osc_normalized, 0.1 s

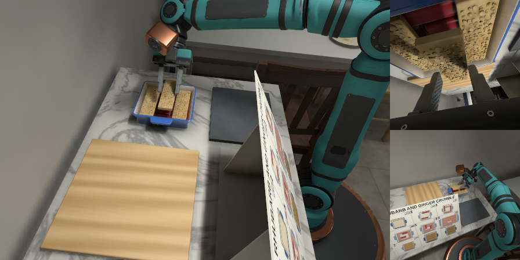R 611 -18 84, -4 69 -72, -100 -6 0, 42. Base. Camera 466 681 606, 5 -72 -69, -99 -15 7

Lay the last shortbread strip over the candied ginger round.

[0.001, -0.001, -0.005, -0.003, 0.007, 0.004, 0.35, 0.000, 0.000, 0.000]
